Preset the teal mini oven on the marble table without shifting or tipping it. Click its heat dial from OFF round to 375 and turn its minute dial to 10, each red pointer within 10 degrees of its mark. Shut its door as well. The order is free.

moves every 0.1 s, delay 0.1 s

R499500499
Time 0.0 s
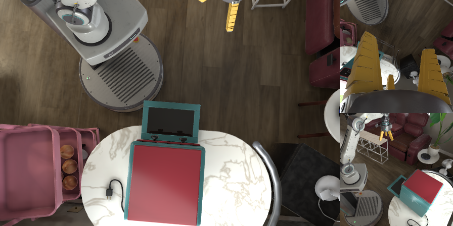C584 R538667345500600500576500565101e472612352

R499501499
R499503499e500504500
R500507499e501509500
R500511499e501513500
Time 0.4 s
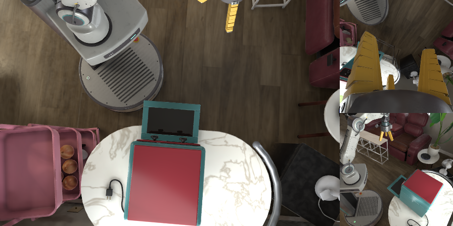C584 R538669345500600500576500565101e472613352

R499515499e500516500
R499518499e500519500
R499521499e500520500
R499524499e500520500
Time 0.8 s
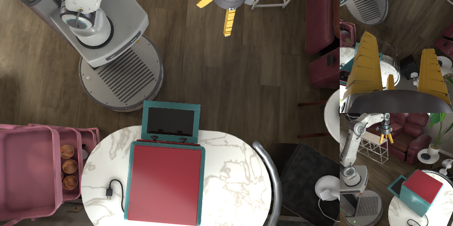C584 R538676345500600500576500565101e472619352

R499524499e500520500
R499522499e500520500
R500520499e501520500
R500518499e501520500
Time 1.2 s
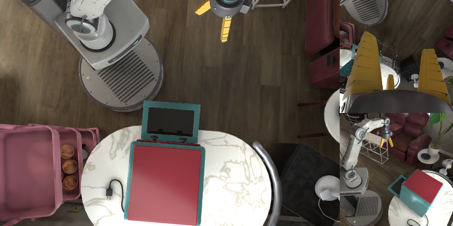C584 R538687345500600500576500565101e472628352

R499518499e500520500
R499520499e500520500
R499519499e500520500
R499520499e500520500
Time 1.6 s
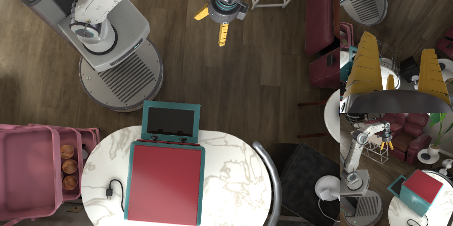C584 R538695345500600500576500565101e472637352

R499519499e500520500
R500519499e501520500
R500518499e501520500
R499519500e500520500
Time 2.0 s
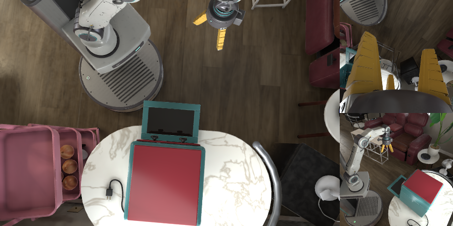C584 R538704345500600500576500565101e472646352

R499520500e500520500
R499520499e500520500
R499519499e501520500
R500518499e501520500
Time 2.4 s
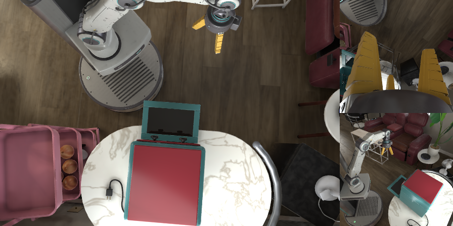C584 R538713345500600500576500565101e472655352

R500518499e501520500
R499520499e500520500
R499520499e500520500
R499520499e500520500
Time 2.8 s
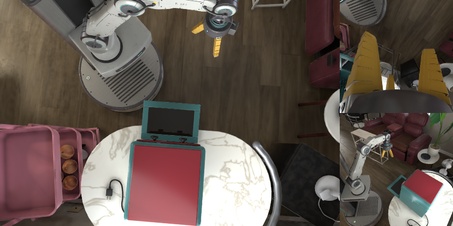C584 R538722345500600500576500565101e472663352

R500520499e500520500
R500518499e501520500
R499518500e500520500
R499520500e500521500
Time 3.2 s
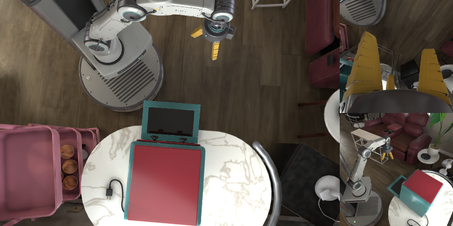C584 R538730345500600500576500565101e472672352

R499520499e500521500
R500521499e501521500
R500520499e500520500
R499519499e500520500
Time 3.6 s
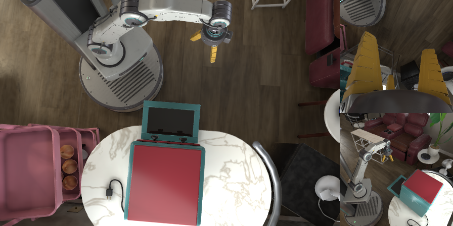C584 R538739345500600500576500565101e472681352

R499519499e500520500
R499517499e501520500
R500514500e501520500
R500511500e501517500
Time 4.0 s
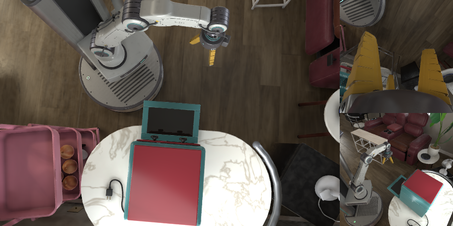C584 R538747345500600500576500565101e472690352

R500507499e501510500
R499503499e500503500
hold
hold
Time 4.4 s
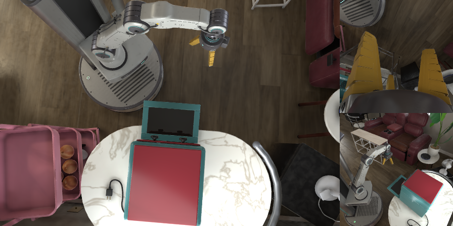C584 R538750345500600500576500565101e472695352

hold
R499499496500502499500
R497497492500505497496
R495494485500508494500
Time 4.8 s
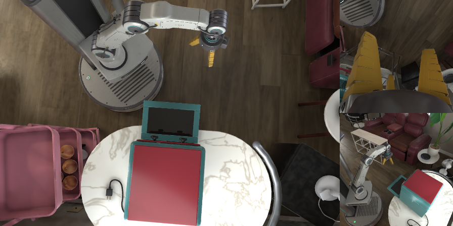C584 R537750344501600500578499563101e471694352

R494492480499511492491
R493490476499514491500
R492489474499515490490
R492488472499516489500
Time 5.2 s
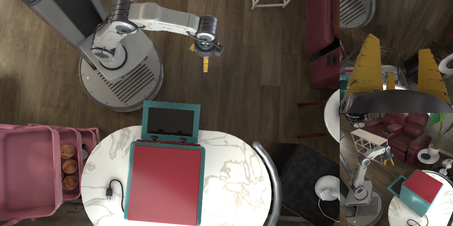C584 R535746335513599497587490548091e463690350

R491488472499516489491
R491488471499516490500
R491489471499515490491
R492489471499515489500
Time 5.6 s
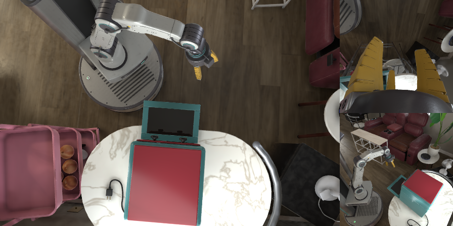C584 R531741324528596491593475526079e452685349

R492488471499516489490
R491488471499516489500
R491488470499515489490
R490488470499515489500
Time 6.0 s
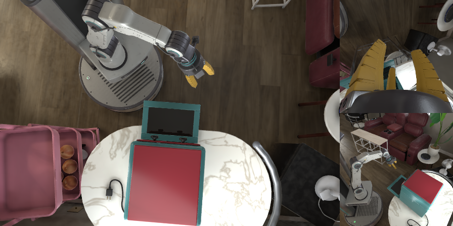C584 R528735312540590482591460504066e444682349

R490488470499515488490
R490488470499515488500
R490488469499515488490
R491488469499514488500
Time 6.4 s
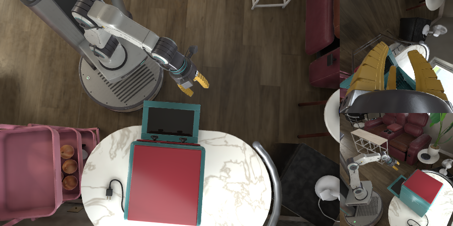C584 R525730300550581471581444484053e437681350

R490487469499514488494
R490487469499514487500
R490487469499514487500
R490487468498513487500
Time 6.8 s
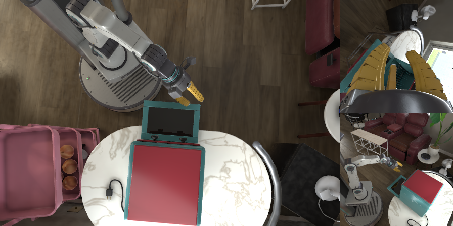C584 R521724287557570458564429469045e432680351

R489488468498513487500
R489487468498513486500
R489487468498513486497
R489488470498511487500
